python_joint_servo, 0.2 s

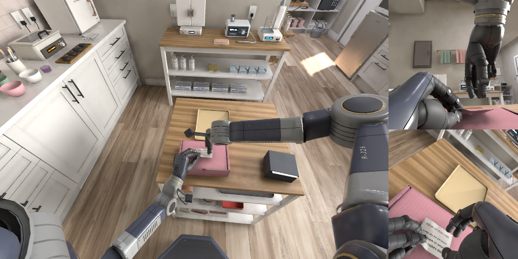R joints 19 87 -116 92 52 -58 91, 501 -33 920, -13 4 -99, 99 1 -13, 25, tips 15 27 124, 24 66 125, 6 66 125, -10 40 66, -21 39 59. L joints -46 -11 17 75 17 36 20, 481 19 889, 71 -60 -38, -60 -24 -76, 0, tips 15 -40 124, 24 -49 125, 6 -51 125, -10 -43 56, -22 -42 51. Torso joints 655. Base. Head 4 50. Camera 110 5 1512, 64 4 -77, 7 -100 0
right.servo_j([0.328, 1.516, -2.017, 1.598, 0.912, -1.017, 1.587])
right.gripper.move(0.025)
right.move_thumb(0.015, 0.027, 0.124)
right.move_index(0.024, 0.066, 0.125)
right.move_middle(0.006, 0.066, 0.125)
right.move_ring(-0.010, 0.040, 0.066)
right.move_little(-0.021, 0.039, 0.059)
left.servo_j([-0.800, -0.190, 0.290, 1.309, 0.303, 0.620, 0.344])
left.gripper.move(0.000)
left.move_thumb(0.015, -0.040, 0.124)
left.move_index(0.024, -0.049, 0.125)
left.move_middle(0.006, -0.051, 0.125)
left.move_ring(-0.010, -0.043, 0.056)
left.move_little(-0.022, -0.042, 0.051)
torso.move(0.655)
base.move(0.000, 0.000, 0.000)
head.move(0.070, 0.871)

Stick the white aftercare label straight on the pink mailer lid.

right.servo_j([0.291, 1.477, -2.048, 1.558, 0.872, -0.998, 1.624])
right.move_thumb(0.015, 0.026, 0.124)
right.move_little(-0.022, 0.039, 0.059)
left.servo_j([-0.800, -0.192, 0.288, 1.314, 0.304, 0.617, 0.343])
left.move_thumb(0.016, -0.054, 0.119)
left.move_index(0.021, -0.041, 0.121)
left.move_middle(0.005, -0.045, 0.122)
left.move_ring(-0.010, -0.043, 0.055)
left.move_little(-0.021, -0.041, 0.051)
torso.move(0.654)
head.move(0.068, 0.872)
